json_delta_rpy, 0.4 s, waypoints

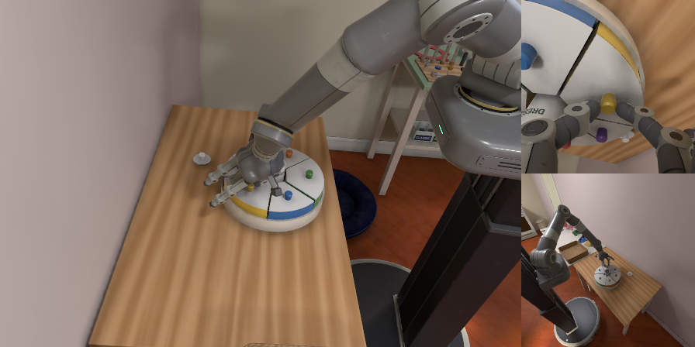R 557 44 107, 17 -36 -92, 86 50 -4, 18, tips 0 -22 176, 30 111 168, 0 20 178, -30 108 169. Camera 493 829 812, 4 -76 -65, -99 -13 9

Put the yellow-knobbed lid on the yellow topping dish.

{"arm": {"position": {"x": 0.1, "y": -0.1, "z": -1.2}, "grip": 0.16, "thumb": {"thumb_x": 0.0, "thumb_y": -2.6, "thumb_z": 0.0}, "index": {"index_x": 0.0, "index_y": 5.0, "index_z": -3.5}, "middle": {"middle_x": 0.0, "middle_y": 2.7, "middle_z": 0.0}, "ring": {"ring_x": 0.0, "ring_y": 5.5, "ring_z": -3.5}}}
